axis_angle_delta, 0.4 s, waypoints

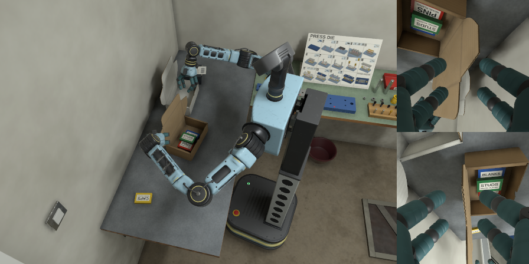R 561 -128 244, 4 42 -91, -100 9 0, 34, tips 19 -25 131, 19 25 131, -19 25 131, -19 -25 131. L 526 235 244, 27 -61 -74, 90 44 -4, 34, tips 18 25 131, 19 -25 131, -19 -25 131, -19 25 131. Base. Camera -102 936 1462, 30 -53 -79, -90 -43 -6

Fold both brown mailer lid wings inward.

right position: 0.1 0.0 0.0; rotation: -0.51 0.84 0.17 0.1; gripper: 3.5; thumb: 0.0 0.0 0.0; index: 0.0 0.0 0.0; middle: 0.0 0.1 0.0; ring: 0.0 -0.1 0.0
left position: 1.7 1.9 -3.8; rotation: -0.21 -0.30 -0.93 10.0; gripper: 3.4; thumb: 0.0 0.0 0.0; index: 0.0 0.0 0.1; middle: 0.0 0.0 0.0; ring: 0.0 0.1 0.0
base: 0.0 0.0 0.0
